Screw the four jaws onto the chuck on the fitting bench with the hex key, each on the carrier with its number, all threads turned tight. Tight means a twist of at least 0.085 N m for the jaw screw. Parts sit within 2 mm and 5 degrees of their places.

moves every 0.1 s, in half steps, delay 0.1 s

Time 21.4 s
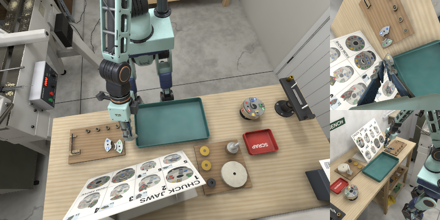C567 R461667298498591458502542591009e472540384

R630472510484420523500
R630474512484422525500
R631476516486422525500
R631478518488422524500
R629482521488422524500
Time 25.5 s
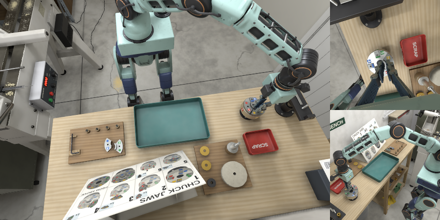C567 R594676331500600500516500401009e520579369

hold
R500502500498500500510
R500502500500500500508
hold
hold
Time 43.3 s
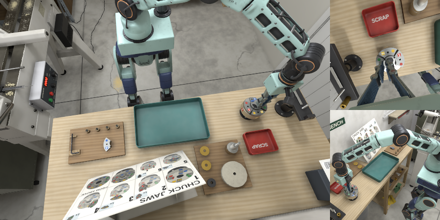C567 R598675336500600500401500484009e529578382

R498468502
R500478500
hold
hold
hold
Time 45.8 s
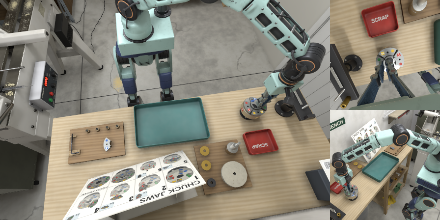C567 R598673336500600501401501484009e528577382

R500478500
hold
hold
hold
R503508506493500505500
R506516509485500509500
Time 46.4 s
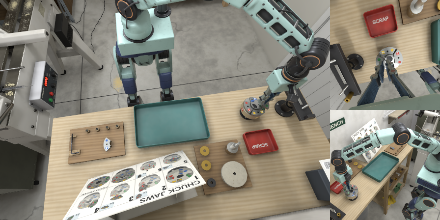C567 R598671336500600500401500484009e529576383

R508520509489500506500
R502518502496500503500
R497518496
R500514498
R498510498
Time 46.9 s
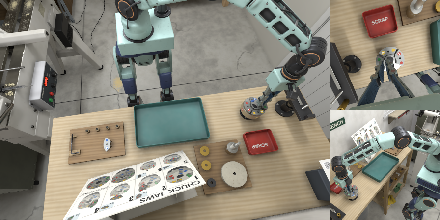C567 R599675337496600494401495484009e531578385

R497510496
R495510493
R492512491500500500500
R492512489505500495500
R492514489513500492500
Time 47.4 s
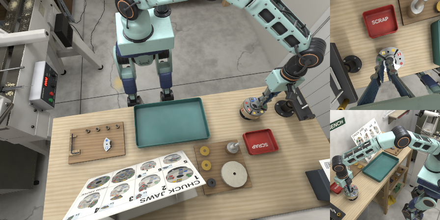C567 R598675337497600495401496484009e531578385

R495516493
R498516498
R498516500498502502500
hold
hold
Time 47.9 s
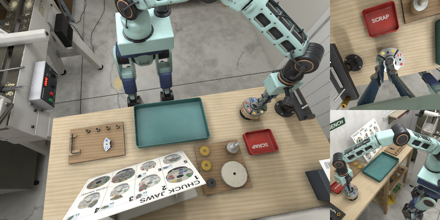C567 R598675336501600500401501484009e529577381

R498504500
R498490500
R500478500
R502468500
R500480500
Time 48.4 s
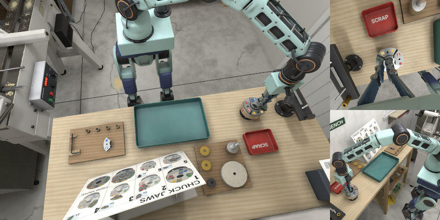C567 R598672336501600501401501484009e528576382

hold
R500500500
hold
R500500502498500500500
R503504506493498505500
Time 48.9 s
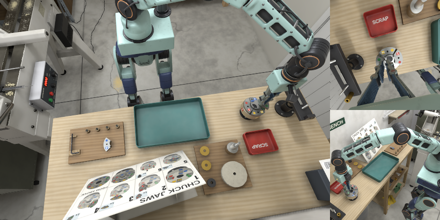C567 R598671336501600500401501484009e528576382

R506510509488498510500
R503516508489500508500
R501518504
R498516500
R500512500
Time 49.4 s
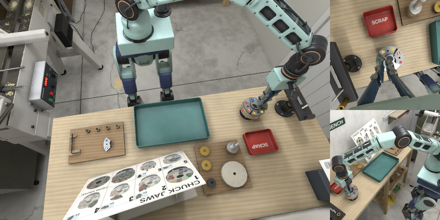C567 R598675337496600494401495484009e531578386

R500506498
R497504494
R495504493
R495504495502500500500
R495506495507500495500
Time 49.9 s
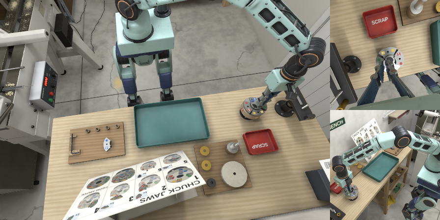C567 R598675337496600494401495484009e531578385

R495506495513500492500
R497504496509500492500
R500504500
hold
hold
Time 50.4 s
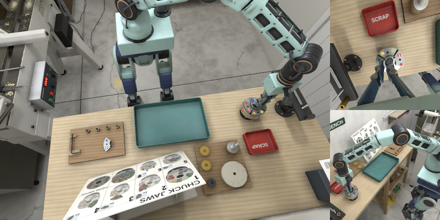C567 R598676336501600500401501483009e529577382

R500504502500500502510
R500504502500500500508
R502502500500500500500
hold
R500490500
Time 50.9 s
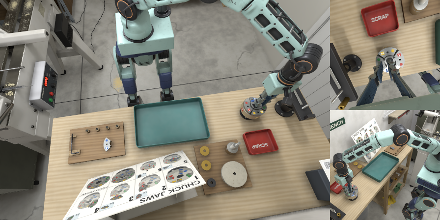C567 R598676336501600501401501483017e529578382

R500468498
R486454488495498495500
R461454472489498486500
R432462457482498477500
R407468443477496471500
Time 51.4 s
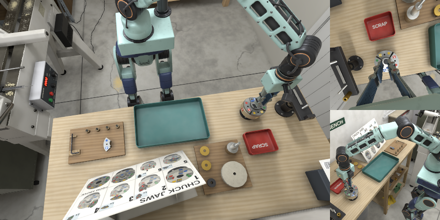C567 R590667330511599492402509482017e518562384

R392476437473496472500
R384480437471496474500
R380484441472498480500
R377488446473502486500
R376490450474504492500
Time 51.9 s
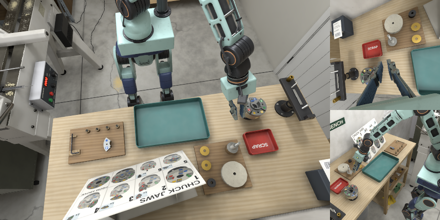C567 R561661315531590469406524476017e496545387

R375492454477504496500
R371494455480506501500
R367498458485508507500
R368502462490508510500
R366508464496510513500
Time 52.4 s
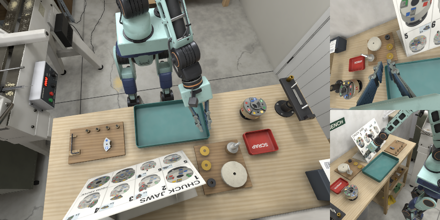C567 R526660304529582451405519476017e478538389

R366514466501510516500
R367516470505510517500
R363520473511510518500
R364522475517508517500
R364524478521506517500
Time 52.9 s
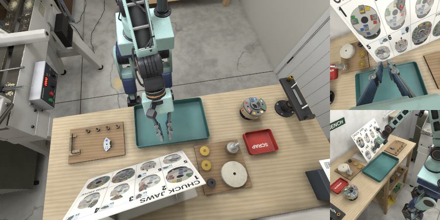C567 R486665295511589455401505485017e464539384

R365526482525504514500
R366528488531502513500
R365530491534500510500
R373530495534498508500
R382534498534498506500
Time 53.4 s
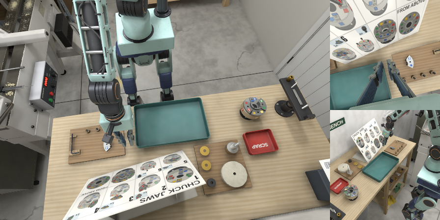C567 R449672291502598482401499486017e451547371

R403538500529498505500
R429542500523498504500
R458540501513500502500
R484538501504500501500
R498526500
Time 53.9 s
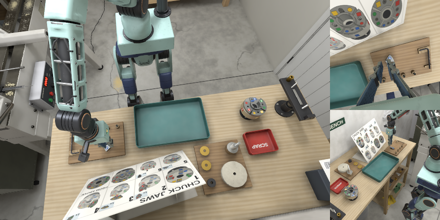C567 R433683292501600500401501484017e443559359

R502512500
hold
hold
hold
R498510511500502500500
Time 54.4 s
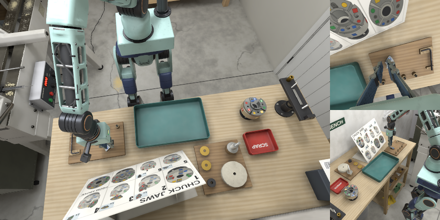C567 R433684292500600500401500484017e443559358

R493520521500504500500
R491524520
R494522511
R499522506
R500520502
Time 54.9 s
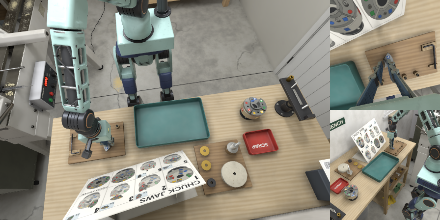C567 R432690295500600500401500486017e442560358

hold
R500502498
R500500498500500500483
hold
hold
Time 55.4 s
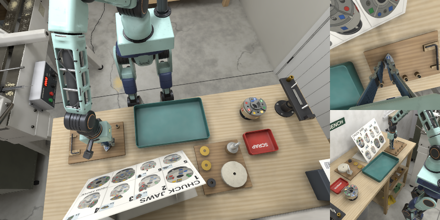C567 R432692295500600500401500486010e442561357

hold
hold
hold
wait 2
R502478500
R506454501498502500500
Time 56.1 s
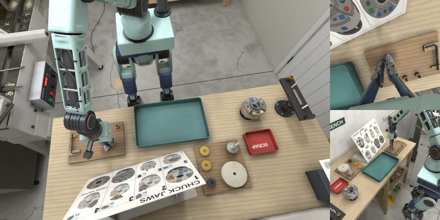C567 R432691295500600500401500486009e442560358

R529436503490510500500
R560430504479516497500
R590430507473524496500
R613436509468530493500
R622444512467532487500
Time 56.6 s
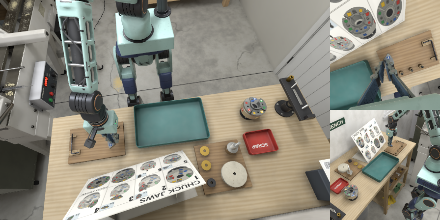C567 R444676296500599486400500498009e450548370

R624448515468532481500
R627450519472530476500
R627452521477528473500
R628456523483528470500
R628460527488526467500
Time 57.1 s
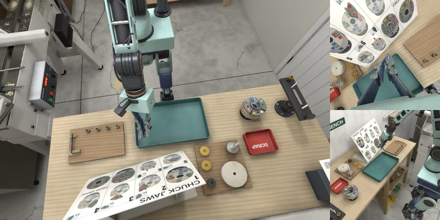C567 R478661301508590458405520525009e464536391

R631466530494524466500
R631470532500522465500
R632476534506522466500
R632482536513522469500
R632490536520522472500
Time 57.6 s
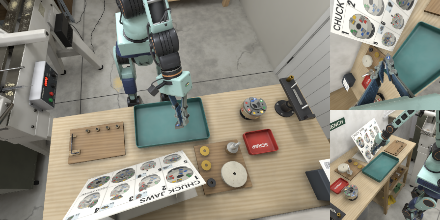C567 R513653309523584451425548545009e472533401

R632498538524522476500
R631504541529524481500
R629508543534526486500
R625512546535530494500
R622516548535532502500
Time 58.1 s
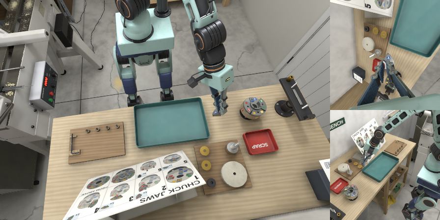C567 R552653321530590469450543576009e492539399

R621520553534534510500
R619526557535534516500
R609530555532534521500
R594532549526532522500
R567536537517524517500
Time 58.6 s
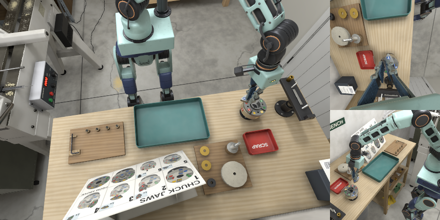C567 R581659334512599492472511595009e516554396

R543540525510514512500
R520536513505506505500
R507530503
R500516500
hold
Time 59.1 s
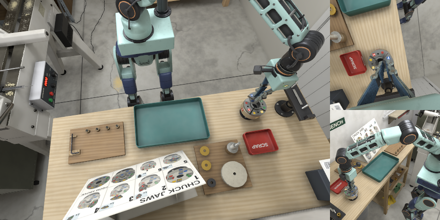C567 R592669340500600500484500599009e529570393

R500500500
hold
R500500500500502498500
R500508502495502493500
R501516506490500490500
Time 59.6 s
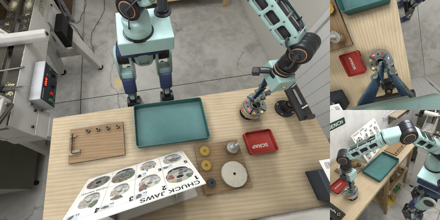C567 R592671340503600499485502599009e528568393

R501520506492500491500
R500518500
R498516498
R496512499
R498504498
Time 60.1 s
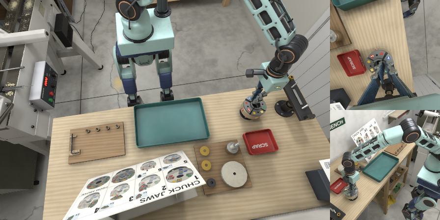C567 R592675340507600495485506599009e528567395

R502500498
R503500495
R505500495
R505502495505500505500
R505502495508500511500
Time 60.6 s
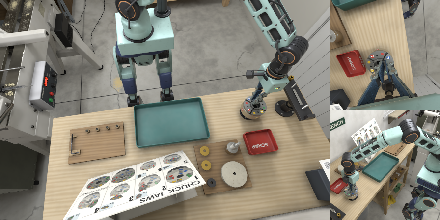C567 R592675340505600496484504599009e528568394

R502506498506500509500
R498506502
hold
hold
hold
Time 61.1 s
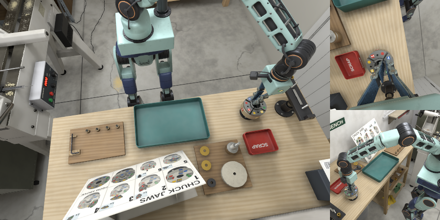C567 R593676339501600500484500599009e531572392

R496500503498500498500
R494496503495498495500
R493494505493498493500
R495494505493500493500
R496496503497500494500
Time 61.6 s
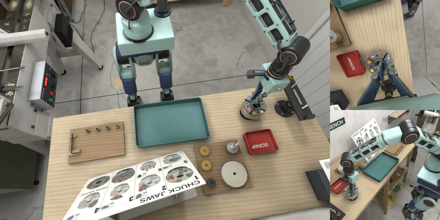C567 R592675340506600495484506599009e528567395

R498498500500500498500
hold
hold
R498504500
R498508500
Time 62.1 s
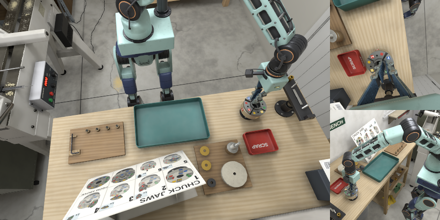C567 R592675340507600495484506599009e528566395

R500508498
R501504496
R503502493
R503502495500500502500
R503502495505500507500
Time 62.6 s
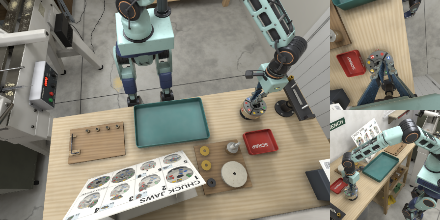C567 R592676340506600496484505599009e528567394

R505502495508500511500
R502504498505500507500
hold
R498502500
hold
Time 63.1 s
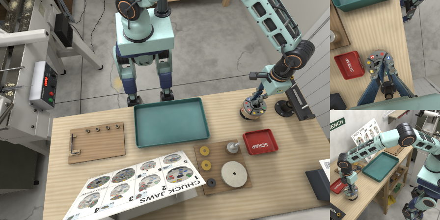C567 R592676340501600500484500599009e531572392

hold
R498502500500500500510
R498502500500500500508
R500502500
hold
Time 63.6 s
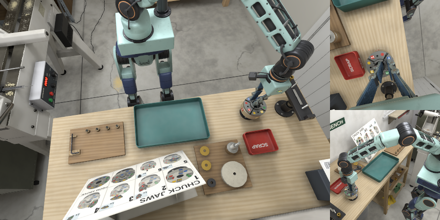C567 R592676339501600500484500599017e530572392

R500492502
R500470500
R485452492495496497500
R456448481490492488500
R424454470484486480500
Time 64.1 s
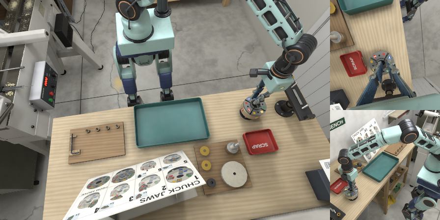C567 R590670338503600498482503598017e528568393

R400458460478482477500
R385464457474482480500
R380470460473482482500
R378476462473482486500
R374478463472482493500
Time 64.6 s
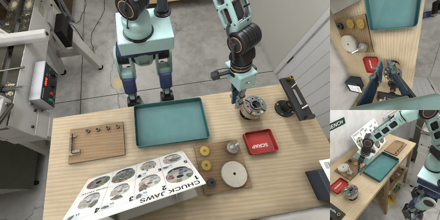C567 R557659327526593475468533589017e496541399

R375480467473484498500
R373484469474488504500
R373488471475490508500
R371490471478490512500
R370494473481490517500
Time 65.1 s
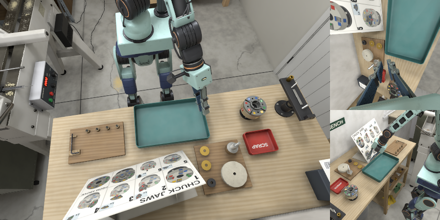C567 R526655319528586457458551575017e478534403

R370498473483490521500
R368504476488492524500
R366508476492492526500
R366514476496492527500
R364520476503492528500
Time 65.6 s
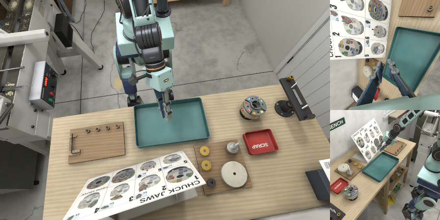C567 R487655313513585448439548563017e465532407

R365524480507490527500
R365526482511488527500
R366528486514488524500
R368532490520488521500
R369534492523486518500
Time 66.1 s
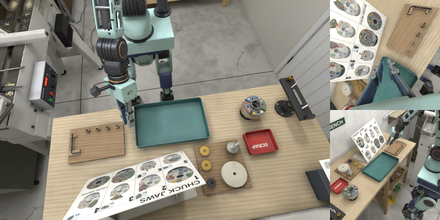C567 R454661309500590457425528560017e461533399

R369534494527484514500
R372536497530484509500
R372538499532482507500
R380540500531482503500
R391542502528484499500
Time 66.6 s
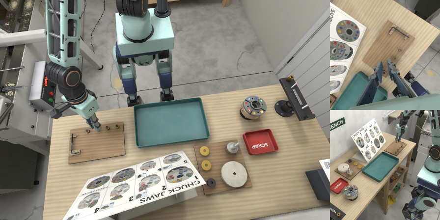C567 R419671308497599483414506550017e449542380

R411544503524488498500
R440544502518492499500
R466542502510494500500
R488536500
R498526500
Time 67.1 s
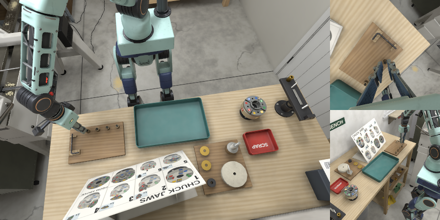C567 R401682308501600501409500542017e436555365

R502512500
hold
hold
hold
R505510503
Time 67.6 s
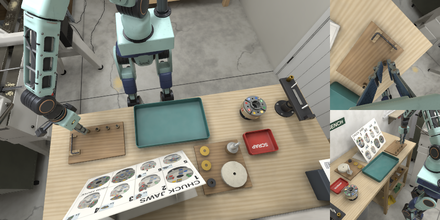C567 R401685308500600500409500542017e436557363

R507520507
R507524505
R505520503
R502516502
R500512500
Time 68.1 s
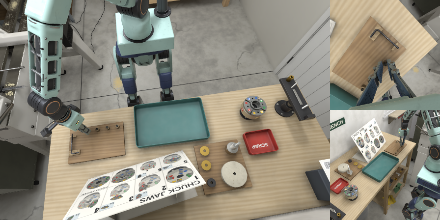C567 R403690309500600500410500543017e436558362

R500508500
hold
R500504500500500500483
hold
hold
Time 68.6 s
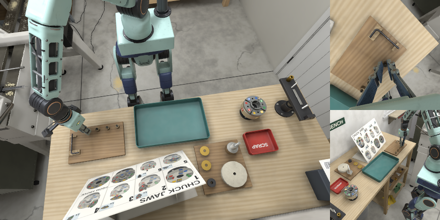C567 R403691309500600500409500543009e436559361

hold
hold
hold
hold
hold
R500482502
